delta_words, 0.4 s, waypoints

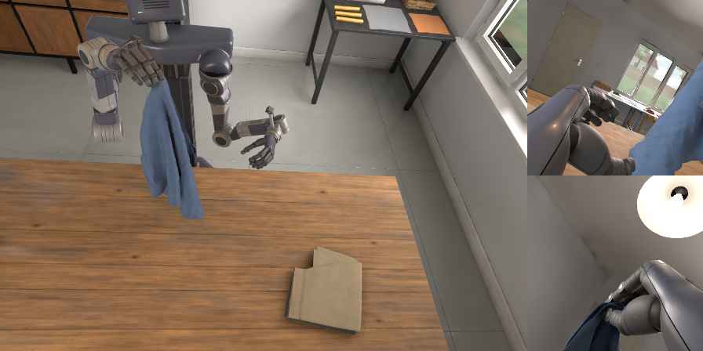R -193 552 664, 75 31 -59, 24 -95 -20, 0, tips 17 39 125, 21 53 126, 4 48 126, -12 47 122, -28 49 109. L 58 1004 810, -84 20 -51, -40 41 82, 61, tips 15 -9 124, 21 -85 126, 4 -85 125, -13 -85 121, -27 -87 109. Base. Camera 2044, 9 81 58, 99 -12 0

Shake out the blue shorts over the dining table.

R up 1 tipaway 0t504546472i497471485m501486491r500500500l500500500 L right 0 tipaway 0 close 1t500500500i500500500m500500500l500500500 B500500500
